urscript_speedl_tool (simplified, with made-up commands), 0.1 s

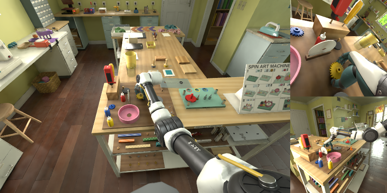R -27 590 636, 0 100 0, -63 0 78, 56, tips 15 10 124, 24 82 126, 6 82 125, -10 41 63, -21 39 58. Base. Head -23 42. Camera 617, 0 69 73, 100 0 0

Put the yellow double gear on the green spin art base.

speedl(in_tool([0.001, -0.007, -0.011, 0.00, 0.00, 0.00]), a=5)
rq_move(145)
set_thumb([-0.004, 0.009, 0.000])
set_index([0.000, 0.000, 0.000])
set_middle([0.000, 0.000, 0.000])
set_ring([0.000, 0.000, 0.000])
set_little([0.000, 0.000, 0.000])
set_base([0.000, 0.000, 0.00])
set_head([0.00, 0.00])
